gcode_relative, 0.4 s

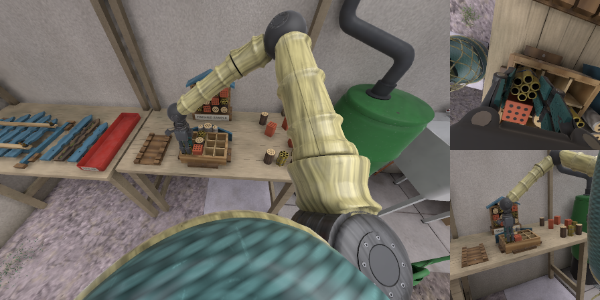R 722 -90 102, 0 0 -100, 87 -50 0, 46. Head -26 49. Camera 120 -35 737, 58 -29 -76, -44 -90 0

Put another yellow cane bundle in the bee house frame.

G91 G1 X0.6 Y0.6 Z-5.7 A0.0 B0.0 C0.0 S40.3
